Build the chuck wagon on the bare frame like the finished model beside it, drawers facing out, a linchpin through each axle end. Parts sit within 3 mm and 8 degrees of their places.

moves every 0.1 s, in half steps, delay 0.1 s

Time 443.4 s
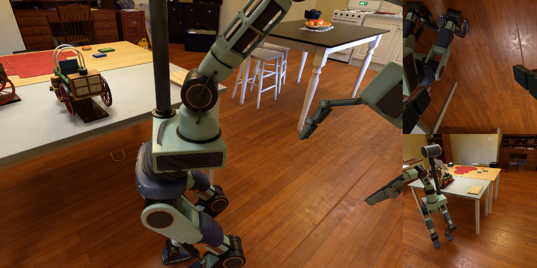C532 R558568332463592509548528417138e551493407

R487508489495512503500
hold
R501500502
R503500501498500501500
hold
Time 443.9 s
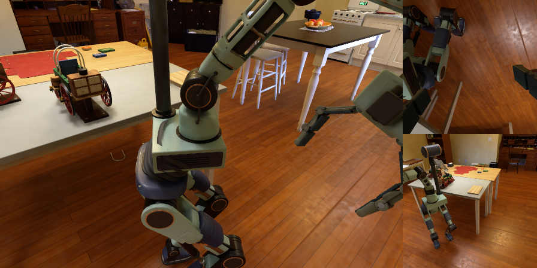C532 R556570330462592509541525412138e553495405

R500500500
R499500503502496499500
R507500519506486499500
R515500540513472499500
R523500561520456498500
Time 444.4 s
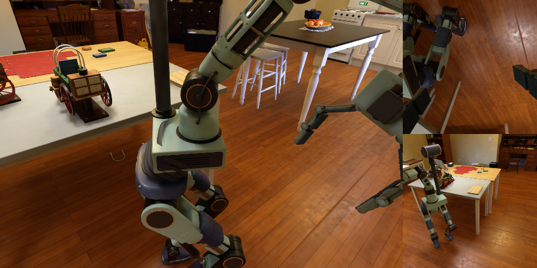C532 R557570332462592509547528416138e552494406

R527500572526446496500
R529500579529440494500
R530500580531438493500
R530498580531440493500
R532500581532438495500
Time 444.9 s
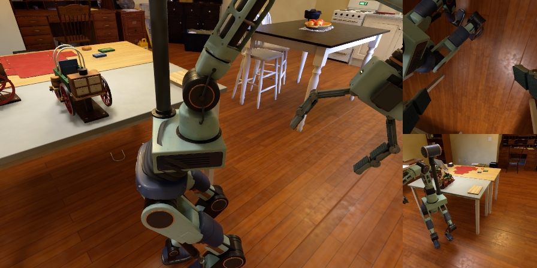C532 R564570353461591511583540461138e542487414

R531500579531438493500
R530500577533440492500
R530500577533442492500
R534504580533440492500
R532504581532440490500
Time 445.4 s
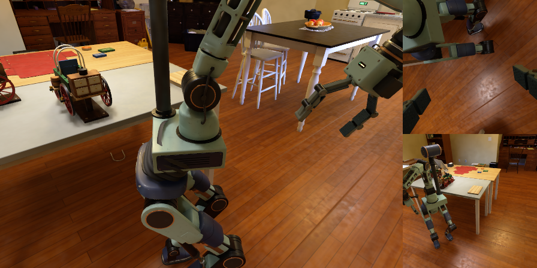C532 R572570375459590514589537526138e535484417

R531504579532440490500
R534506580533440489500
R536508579533440489500
R533510578533440489500
R532510581533440489500
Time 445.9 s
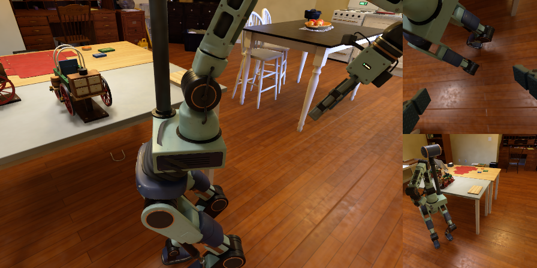C532 R581572397458589517560513579138e534483420

R534512580533442489500
R534514580534442487500
R532516581534442487500
R531516579534442487500
R534520580536440486500
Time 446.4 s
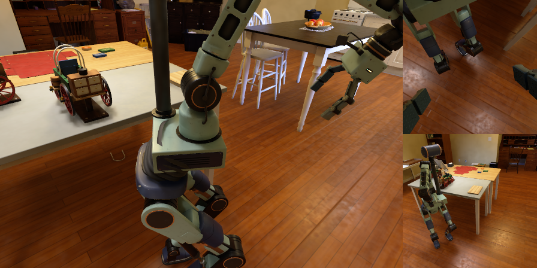C532 R590575419456587521507480598138e538485423

R534524580536442486500
R532526581536442486500e530518519
R531528579535442484500
R530532580535442484500
R528534574535444484500
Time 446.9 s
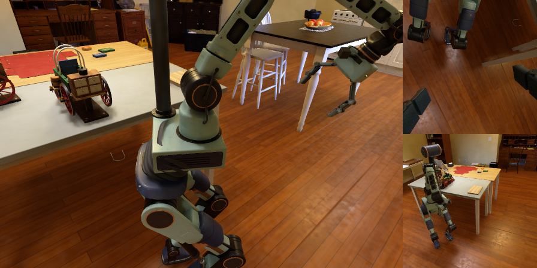C532 R598582441454586525452453574138e547490427

R529538571535444484500
R526542571535444484500
R525548564536444483500
R524554563535444481500
R522560557535444481500
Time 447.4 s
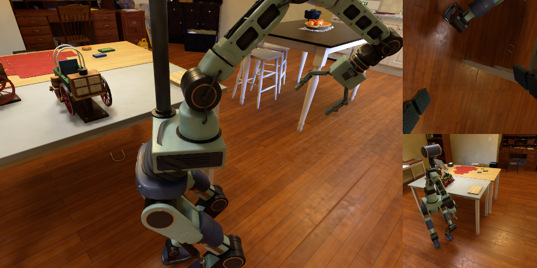C532 R605594460452583528418446519138e558499430

R518564552535444481500
R516568542535446481500
R512572535537446480500
R509578527537446480500
R507578519534448479500
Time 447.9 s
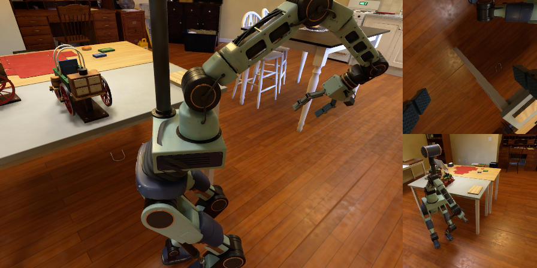C532 R609613473450581531417466457138e570511430

R504570511529456482500e526538496
R500556504524464486500
R499538503519474489500
R500524500511484491500
R500512500
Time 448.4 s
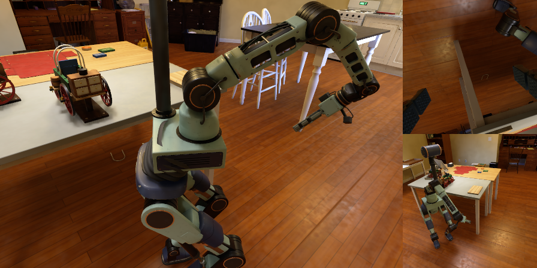C532 R610628475450580533435490425138e577521428

hold
R500500500500500500500
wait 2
R502500499498502501500
R501502495496506500500
R502506492490514499500
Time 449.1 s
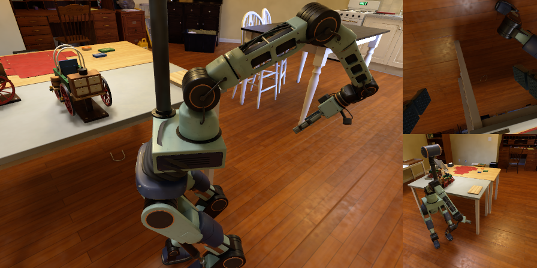C532 R610629475450580533436491424138e577522428

R502508487485520498500e490484499
R501510483480526498500e489482497
R503512477477532500500e487480498
R505510474473540498500e484474500
R505512469470546497500e479470501
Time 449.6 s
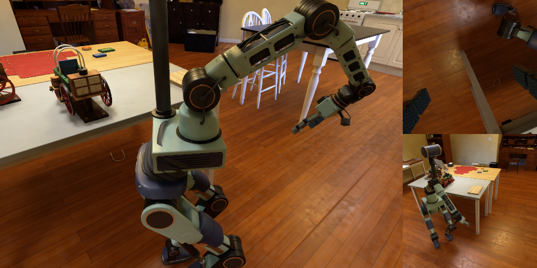C532 R611632471458586529422481441138e575517428

R503512466469550495500e477468500
R504512460471554494500e474466499
R505510457472558491500e471466499
R504506456473562490500e468464498
R503502454475566489500e467464499
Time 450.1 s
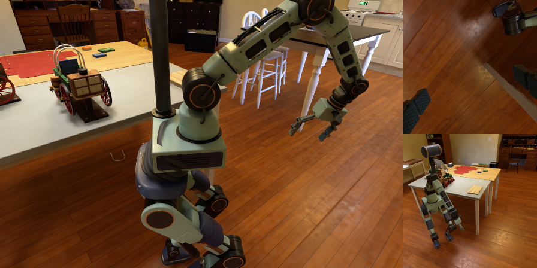C532 R612635461475595521403476492138e568509427

R503500454478566487500e467464499
R500498453483566487500e466466497
R498496454486566485500e464468498
R497494455489566486500e464470498
R495490461493562485500e464472498
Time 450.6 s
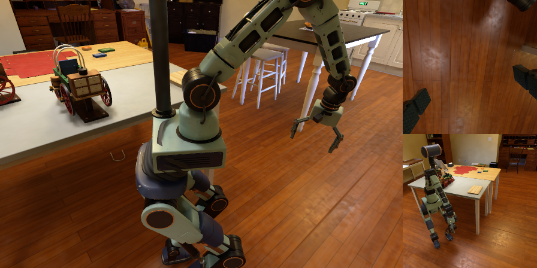C532 R612635448497599511417491555138e559499426

R497490464498558485500e466474497
R495488468501556486500e467476496
R492488472502550487500e470478497
R493490476502542487500e473482498
R493490481503536489500e476486498
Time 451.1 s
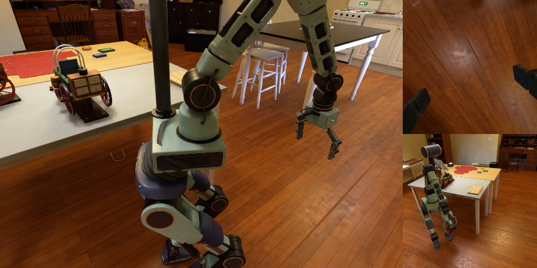C532 R611632439516599506458501591138e549492425

R492490484505532490500
R495492487505524492500
R498496492504516495500
R498498497501510497500
hold
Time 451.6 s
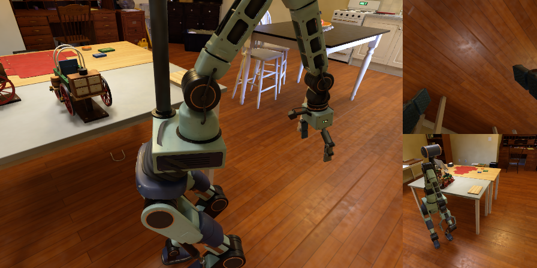C532 R609630435525597504483500599138e544489425

R500500500500500500500
hold
R500500500
hold
hold
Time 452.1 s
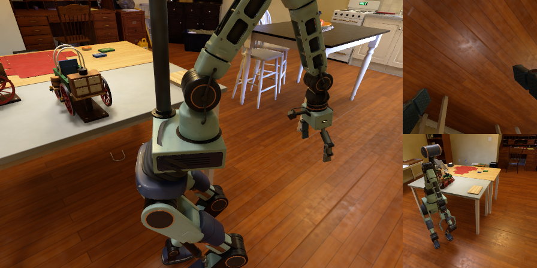C532 R609630435526597504485500599138e544489425

B501500501
B505501504
B513502508
B521504513
B528506518
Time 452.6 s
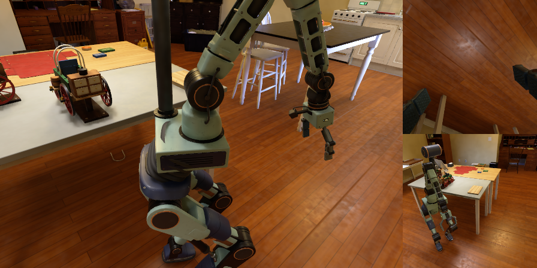C532 R611630437526596504484500599138e546488427

B535507523
B541508527
B547510531
B551511534
B556512537
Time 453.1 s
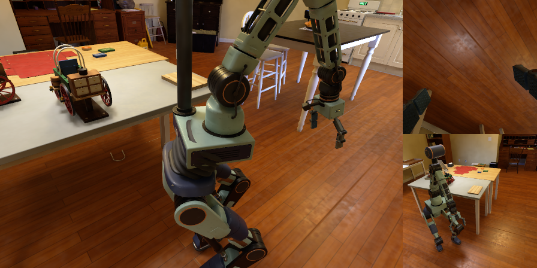C532 R631630458525597507474500596138e564489439

B561514541
B565515543
B567515544
B567515545
B568515545
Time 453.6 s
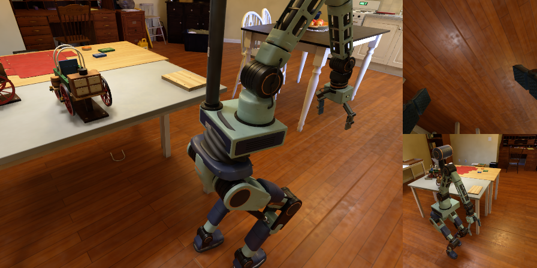C532 R655630494524597511459500591138e592489464

B568515545
B568515545
B566515544
B565515543
B562514541
